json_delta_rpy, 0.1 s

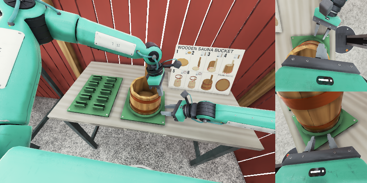R 490 -95 856, 33 70 -63, 90 -44 -1, 44. L 497 -49 986, -11 -33 -94, -97 23 3, 0. Base. Camera 130 12 1390, 66 10 -74, 15 -99 0

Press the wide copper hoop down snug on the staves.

{"left": {"position": {"x": -0.3, "y": -0.1, "z": 0.9}}}
